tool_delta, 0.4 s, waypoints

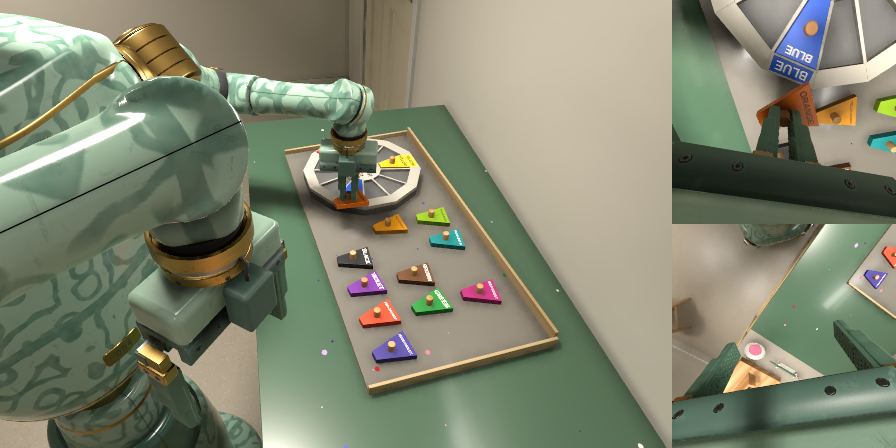R -93 371 247, 0 100 0, 51 0 86, 110. L 17 659 823, 0 100 0, 99 0 -11, 11. Base. Camera 749, -1 67 74, 100 1 0

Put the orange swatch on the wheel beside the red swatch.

R500500500500500500500 L615514497500501451489 B500500500
